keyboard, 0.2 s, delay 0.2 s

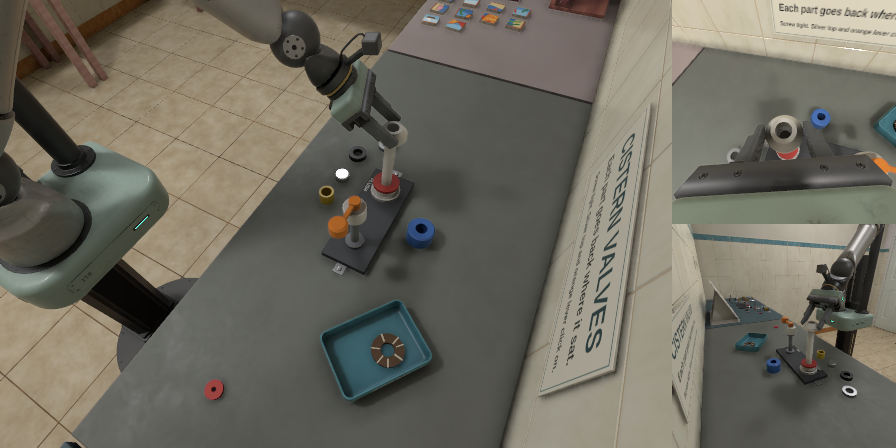R 80 453 503, 70 71 -11, -16 0 -99, 53. Camera 646, -4 83 55, 100 4 0

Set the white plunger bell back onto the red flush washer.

> a1 f11 x10
